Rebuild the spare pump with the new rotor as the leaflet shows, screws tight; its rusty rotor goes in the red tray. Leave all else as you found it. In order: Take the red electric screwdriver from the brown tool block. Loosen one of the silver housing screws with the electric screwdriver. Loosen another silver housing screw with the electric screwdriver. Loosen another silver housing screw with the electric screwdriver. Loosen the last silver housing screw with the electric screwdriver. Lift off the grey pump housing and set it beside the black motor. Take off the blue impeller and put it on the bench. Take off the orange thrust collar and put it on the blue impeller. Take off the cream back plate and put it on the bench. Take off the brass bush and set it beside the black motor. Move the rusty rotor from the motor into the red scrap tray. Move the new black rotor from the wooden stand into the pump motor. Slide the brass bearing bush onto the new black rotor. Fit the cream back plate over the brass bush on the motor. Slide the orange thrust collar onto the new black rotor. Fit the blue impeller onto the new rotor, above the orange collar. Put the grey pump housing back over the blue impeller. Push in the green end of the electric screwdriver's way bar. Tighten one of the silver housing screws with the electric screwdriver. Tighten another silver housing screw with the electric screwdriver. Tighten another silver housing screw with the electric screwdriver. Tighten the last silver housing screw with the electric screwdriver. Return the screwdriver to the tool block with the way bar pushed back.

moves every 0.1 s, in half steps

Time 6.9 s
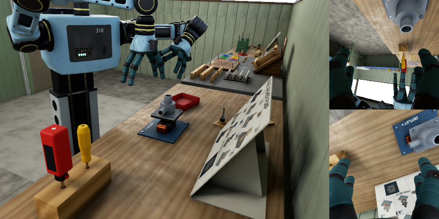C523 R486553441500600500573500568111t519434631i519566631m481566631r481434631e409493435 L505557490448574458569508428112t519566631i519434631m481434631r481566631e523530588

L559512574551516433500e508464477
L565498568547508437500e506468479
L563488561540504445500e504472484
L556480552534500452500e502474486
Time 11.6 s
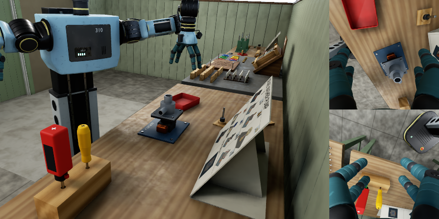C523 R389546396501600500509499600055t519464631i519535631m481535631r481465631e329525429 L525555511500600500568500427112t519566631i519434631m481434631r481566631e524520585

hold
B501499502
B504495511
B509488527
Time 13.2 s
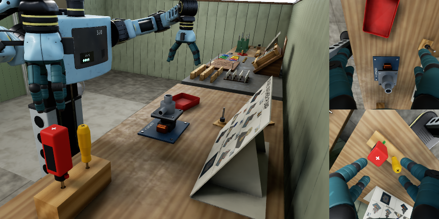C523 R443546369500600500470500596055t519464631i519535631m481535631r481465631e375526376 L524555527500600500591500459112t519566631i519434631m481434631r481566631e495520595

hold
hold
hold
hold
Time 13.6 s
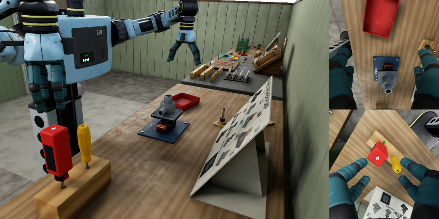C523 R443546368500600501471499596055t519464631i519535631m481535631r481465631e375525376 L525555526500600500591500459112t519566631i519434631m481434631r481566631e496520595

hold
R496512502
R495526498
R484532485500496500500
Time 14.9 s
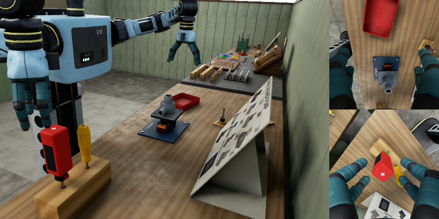C523 R437553363500600500465500594055t519464631i519535631m481535631r481465631e370531378 L525555527500600500591500459112t519566631i519434631m481434631r481566631e496520595

hold
R497494503
hold
R497494503
hold
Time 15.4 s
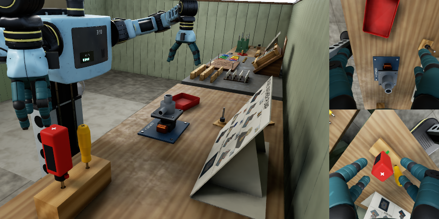C523 R437553363500600500465500594055t519464631i519535631m481535631r481465631e370531378 L525555527500600500591500459112t519566631i519434631m481434631r481566631e496520595

hold
R508514503
R518530505
R527548505500502500500
R529558506t500505500i500495500m500495500r500505500
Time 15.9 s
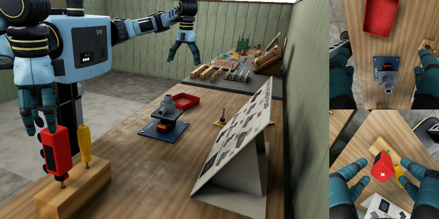C523 R440557363500600500465500594055t519464631i519535631m481535631r481465631e371531377 L525555527500600500591500459112t519566631i519434631m481434631r481566631e496520595

R525564506
R516568506t500505500i500495500m500495500r500505500
R508570503t500501500i500499500m500499500r500501500
R502570504t500509498i500485497m500485497r500515497
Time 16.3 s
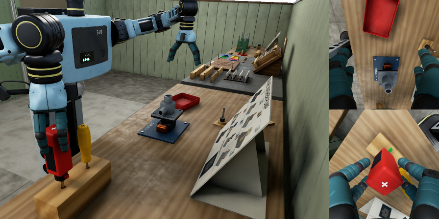C523 R444570364499600500465500594045t519469631i519531631m481531631r481470631e371531377 L525555527500600500591500459112t519566631i519434631m481434631r481566631e496520595

R499562503t500503500i500497500m500497500r500502500
R498550501t500510499i500486497m500486497r500515497
R498532501t500502501i500498501m500498501r500502501
R498516501t500503501i500497501m500497501r500503501
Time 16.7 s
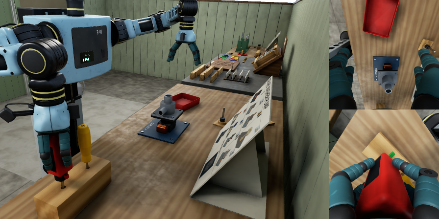C523 R444580364500600500465500594026t519478630i519521630m481521630r481480630e369533378 L525555527500600500591500459112t519566631i519434631m481434631r481566631e496520595

R496506502t500503501i500504501m500504501r500497501
R498502501
Rt500501500i500499500m500499500r500502500
Rt500513495i500478492m500478492r500522492
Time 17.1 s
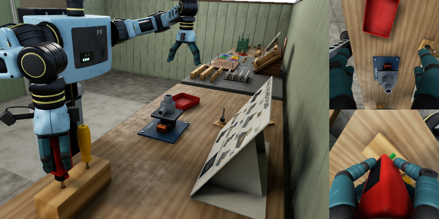C523 R444581364500600500465500594027t519480631i519523631m481523631r481478631e369533378 L525555527500600500591500459112t519566631i519434631m481434631r481566631e496520595

Rt500522490i500465484m500465484r500534483
Rt500520491i500470486m500469485r500530485
Rt500521490i500468483m500466482r500534481
hold
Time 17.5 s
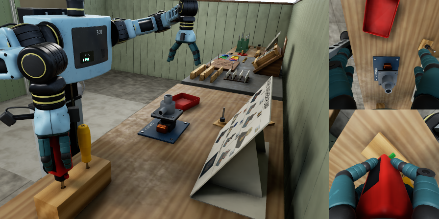C523 R444581364500600500465500594018t519483630i519518630m481518630r481482630e369533378 L525555527500600500591500459112t519566631i519434631m481434631r481566631e496520595

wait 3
R498494501
hold
hold
R498468501
R498444501
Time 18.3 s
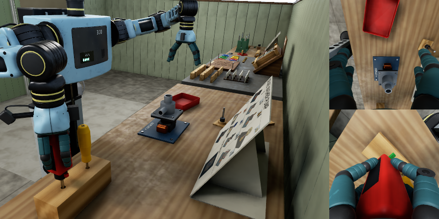C523 R444579364500600500465500594018t520483629i519518630m481518630r481482630e369533378 L525555526500600500591500459112t519566631i519434631m481434631r481566631e496520595

R498422501
R498412501500500500500t499523488i500464478m500463477r500537476
R498406501t499526486i500460474m500460473r500541472
R501406502t499528483i500457469m500457468r500544467
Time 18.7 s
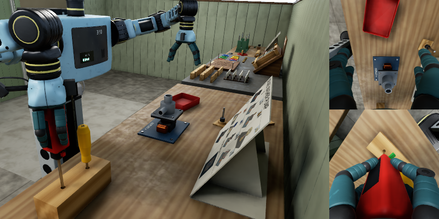C523 R444564364500600501465500594018t520484629i519517630m481518630r481482630e371531377 L525555526500600500591500459112t519566631i519434631m481434631r481566631e496520595

R509412509501500502500t499528484r500544468
R524420520
R551436538
R575454558500500500500e567448487
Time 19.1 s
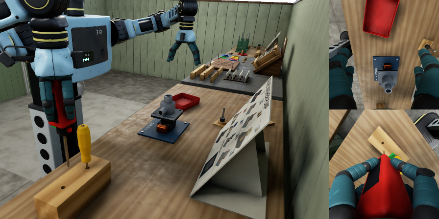C523 R450552368500600501466499594017t520484629i519517630m481518630r481482630e377525375 L524555526500600500591500459112t519566631i519434631m481434631r481566631e496520595

R590468573e575442490
R597472579e586438496
R597474583e589442501
R596476586e592444509
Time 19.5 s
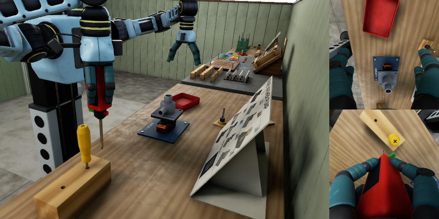C523 R467547381499600501466499594017t520484629i519517630m481518630r481482630e392515374 L525555527500600500591500459112t519566631i519434631m481434631r481566631e496520595

R587476594
R574478605
R555480616
R539484623
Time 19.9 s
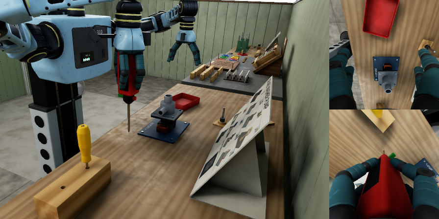C523 R480544400499600500466499594017t520484629i519517630m481518630r481482630e407507377 L525555527500600500591500459112t519566631i519434631m481434631r481566631e496520595

R528484628e559464528
R524484630e560462534
R521484629e562462540
R521486629e566466544
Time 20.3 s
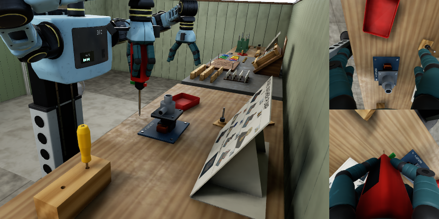C523 R485542422500600500466500594017t520484629i519517630m481518630r481482630e419500383 L525555527500600500591500459112t519566631i519434631m481434631r481566631e496520595

R521486629e567468551
R521486629e569468559
R521486629e569470565
R521484629e567472570
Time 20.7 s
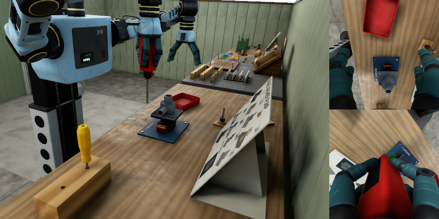C523 R489540445499600500466500594017t520484629i519517630m481518630r481482630e431494393 L525555527500600500591500459112t519566631i519434631m481434631r481566631e496520595

R520486625t498527485i501457469m501457468r501544467e563476575
R518486617504498498500e557482577
R515488601
R512490578
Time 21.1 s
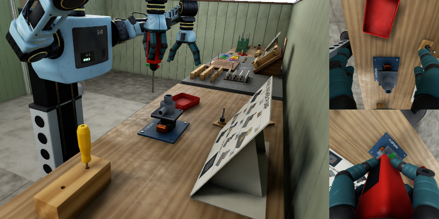C523 R493539466499600501465499594017t519484629i519517630m481518630r481482630e441490407 L525556527500600500591500459112t519566631i519434631m481434631r481566631e496520595

R506492548
R500494520i501458469m501457468r501544467
hold
Ri501458469m501457468r501544467
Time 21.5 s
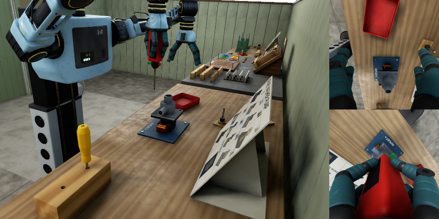C523 R494538470500600502465498594017t519484629i519517630m481518630r481482630e444489411 L525555527500600500591500459112t519566631i519434631m481434631r481566631e496520595

Ri501458469m501457468r501544467
Rt499527486i501458469m501457468r501544467
Ri501458469m501457468r501544467
R497496499i501458469m501457468r501544467
R497496497i501458469m501457468r501544467
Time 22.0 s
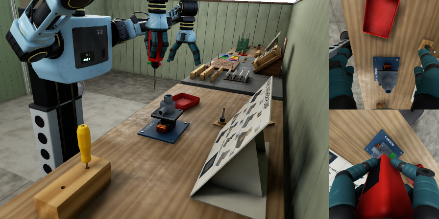C523 R494538470500600502465498594017t519484629i519517630m481518630r481482630e444489411 L525556527500600500591500459112t519566631i519434631m481434631r481566631e496520595

Ri501458469m501457468r501544467
R497496497i501458469m501457468r501544467
Ri501458469m501457468r501544467
Ri501458469m501457468r501544467
Ri501458469m501457468r501544467
R496506500i501458469m501457468r501544467
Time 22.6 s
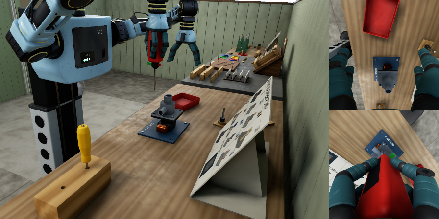C523 R494539470500600502465498594017t519484629i519517630m481518630r481482630e444489411 L525555527500600500591500459112t519566631i519434631m481434631r481566631e496520595

R496528500i501458469m501457468r501544467
R497550497i501458469m501457468r501544467
R497568497i501458469m501457468r501544467
R497572497i502458469m502457468r501544467
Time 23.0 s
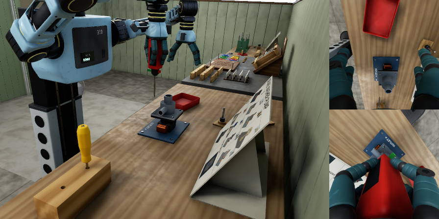C523 R494547470500600502465499594017t519484629i519517630m481518630r481482630e445492409 L525555527500600500591500459112t519566631i519434631m481434631r481566631e496520595

R496568500i502458469m502457468r502544467
R496556500i502458469m502457468r502544467
R496544500i502458469m502457468r502544467
R496528500i502457469m502457468r502544467
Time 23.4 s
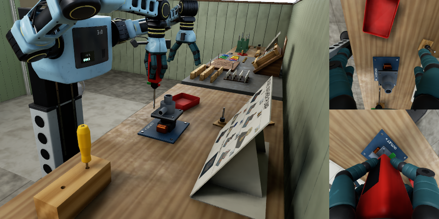C523 R494559470500600502465498594017t519484629i519517630m481518630r481482630e447496408 L525555527500600500591500459112t519566631i519434631m481434631r481566631e496520595

R497512497i502457469m502457468r502544467
R497502497i502458468m502457467r502544466
Ri502458468m502457467r502544466
Ri502458468m502457467r502544466
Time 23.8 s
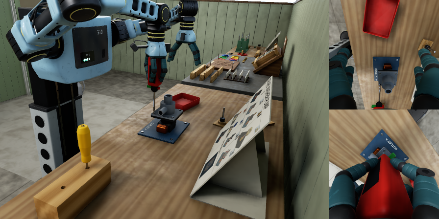C523 R494561469500600502465498594017t519484629i519517630m481518630r481482630e447497408 L525555527500600500591500459112t519566631i519434631m481434631r481566631e496520595

Ri502458469m502457468r502544467
R498496501i502458469m502457468r502544467
R499496503i502458469m502457468r502544467
R499498503i502458468m502457467r502544466
R498502501i502458468m502457467r502544466
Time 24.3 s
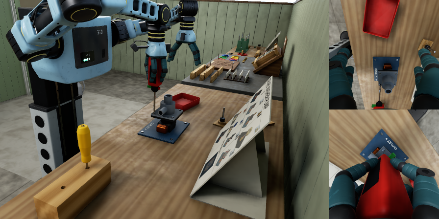C523 R494561470500600502465498594017t519484629i519517630m481518630r481482630e448497408 L525555527500600500591500459112t519566631i519434631m481434631r481566631e496520595

R497508499i502458468m502457467r502544466
R496514500i502458469m502457468r502544467
R496514500i502458469m502457468r502544467
Ri502458469m502457468r502544467
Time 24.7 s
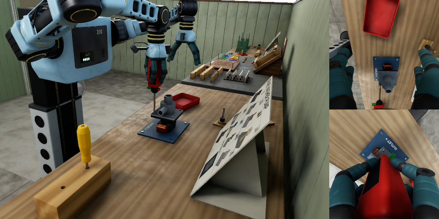C523 R494562470500600502465499594017t519484629i519517630m481518630r481482630e448497408 L524555527500600500591500459112t519566631i519434631m481434631r481566631e496520595

Rt498526487i502458469m502457468r502544467
Ri502458469m502457468r502544467
Rt499529483m500457469r500543468
hold
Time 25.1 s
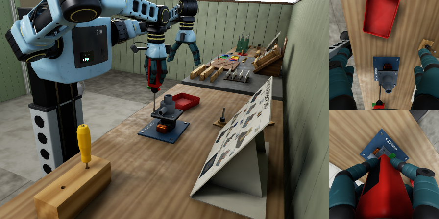C523 R494562470500600501465499594017t519484629i519517629m481518630r481482630e448497409 L525555527500600500591500459112t519566631i519434631m481434631r481566631e496520595

hold
hold
hold
hold
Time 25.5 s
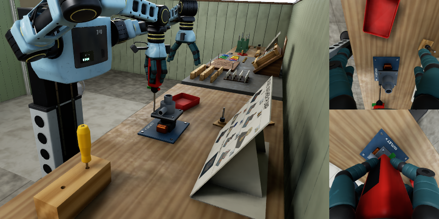C523 R494562470500600501465499594017t519484629i519517630m481518630r481482630e448497409 L525555527500600500591500459112t519566631i519434631m481434631r481566631e496520595

hold
hold
hold
hold
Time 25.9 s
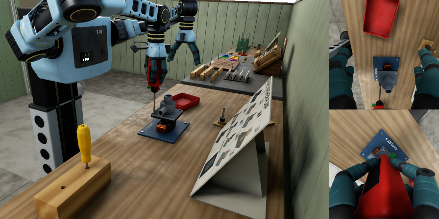C523 R494562470500600501465499594017t519484629i519517630m481518630r481482630e448497409 L524555527500600500591500459112t519566631i519434631m481434631r481566631e496520595

hold
hold
R499514498
hold
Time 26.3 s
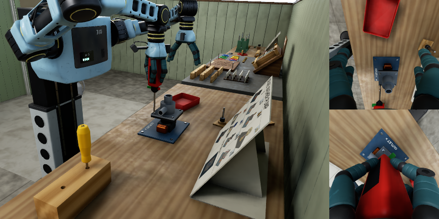C523 R494562470500600501465499594017t520484629i519517630m481518630r481483630e448497409 L524555527500600500591500459112t519566631i519434631m481434631r481566631e496520595

R499514498
R497514499
hold
hold
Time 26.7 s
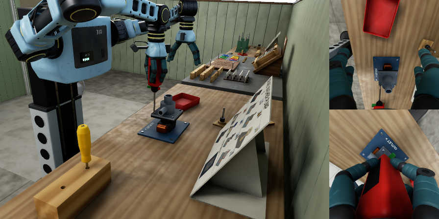C523 R494562470500600501465499594017t520484629i519517629m481518630r481482630e448497409 L525555527500600500591500459112t519566631i519434631m481434631r481566631e496520595

hold
R497514499
hold
hold
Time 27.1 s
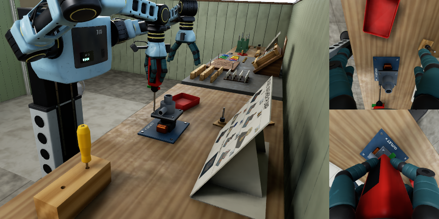C523 R494561470500600501465499594017t520484629i519517630m481518630r481482630e448497409 L525555527500600500591500459112t519566631i519434631m481434631r481566631e496520595

hold
hold
hold
hold
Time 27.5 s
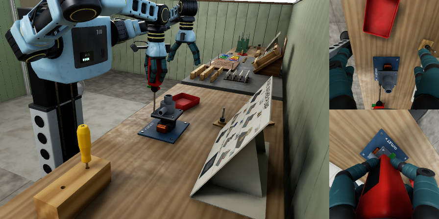C523 R494561470500600501465499594017t520484629i519517630m481518630r481482630e448497409 L524555527500600500591500459112t519566631i519434631m481434631r481566631e496520595

R498506496
R497496497
R498490501
R500484509
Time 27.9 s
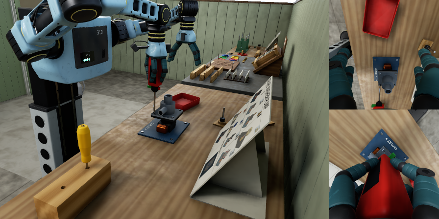C523 R494561470500600502465498594017t519484629i519517630m481518630r481482630e448497409 L525556527500600500591500459112t519566631i519434631m481434631r481566631e496520595

R502480523501500497500
R504480538
R515484557
R525490570
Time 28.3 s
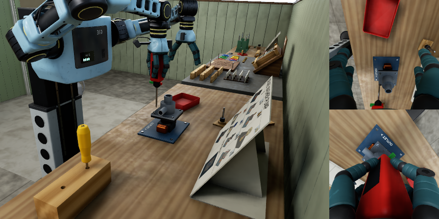C523 R497558478501600502465499594017t519484629i519517630m481518630r481483630e450496414 L525555527500600500591500459112t519566631i519434631m481434631r481566631e496520595

R532494569
R528498557
R520506539
R510514522
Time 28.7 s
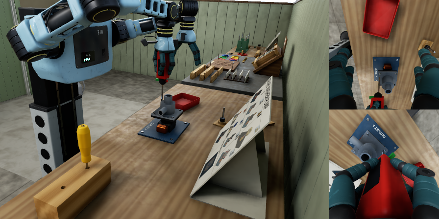C523 R502559488500600502465499594017t519484629i519517630m481518630r481483630e455497424 L525555527500600500591500459112t519566631i519434631m481434631r481566631e496520595

R503512507
hold
hold
hold
R496496502
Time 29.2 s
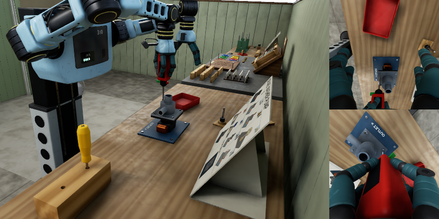C523 R502561488501600502465498594017t519484629i519517630m481518630r481483630e456498426 L525555527500600500591500459112t519566631i519434631m481434631r481566631e496520595

hold
R496500502
R496504500
R497510499
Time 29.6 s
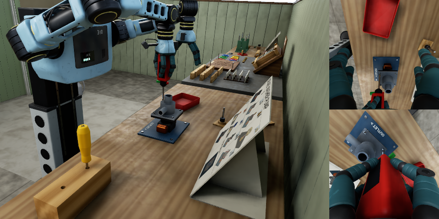C523 R502562489501600502465498594017t519484629i519517630m481518630r481483630e456499426 L525555527500600500591500459112t519566631i519434631m481434631r481566631e496520595

R497514497
R497512499
hold
hold
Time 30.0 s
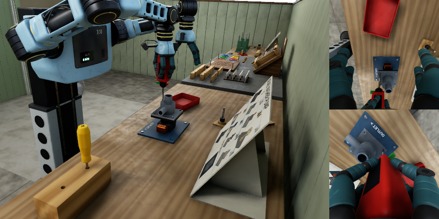C523 R502562488501600502465499594017t519484629i519517630m481518630r481483630e457499426 L524555527500600500591500459112t519566631i519434631m481434631r481566631e496520595

hold
hold
R497510499
hold
